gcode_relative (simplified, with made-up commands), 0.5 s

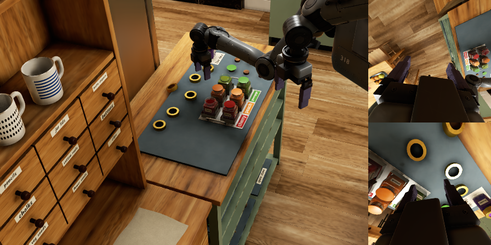R 211 -743 104, -1 1 -100, -3 -100 -1, 71. L 316 -54 478, 0 0 -100, 0 -100 0, 94. Base. Camera 1048 714 1333, -33 -66 -67, -86 51 -8

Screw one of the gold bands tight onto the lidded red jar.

T1 G91 G1 X-1.4 Y-72.8 Z-39.2 A-0.2 B-0.1 C-0.2 S70.5
